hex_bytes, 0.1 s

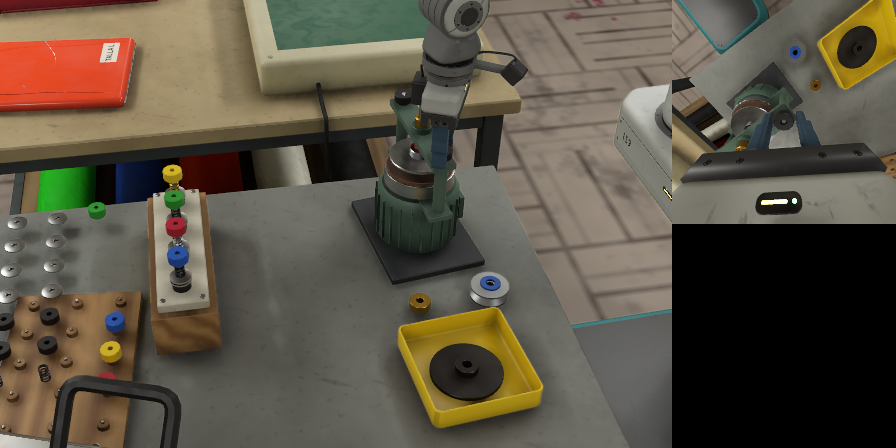R 144 804 1126, 0 100 0, -27 0 -96, 34. Base. Camera 1020, 0 64 77, 100 0 0

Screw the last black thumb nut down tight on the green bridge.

7F98038047F87F7785FF0800800800
